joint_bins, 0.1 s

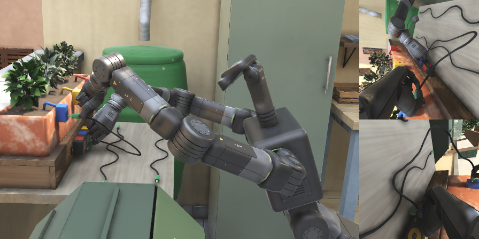R joints 121 27 -78 76 89 -63 -52, 710 -63 33, 62 -13 -77, 2 99 -14, 0, tips 18 37 105, 19 51 108, 6 45 62, -11 43 56, -22 42 51. L joints 137 23 -79 53 108 -78 -71, 710 122 174, 60 9 -80, 4 99 14, 0, tips 19 -37 104, 20 -52 105, 6 -45 62, -10 -43 56, -22 -41 51. Torso joints 71. Base. Camera 426 1451 600, -1 -95 -30, -100 0 4

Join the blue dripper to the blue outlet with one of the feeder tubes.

128 129 128 129 128 128 129 1 128 128 128 128 128 128 128 128 128 128 128 128 128 128 128 128 129 128 130 128 128 129 0 128 128 128 128 128 128 128 128 128 128 128 128 128 128 128 128 128 128 128
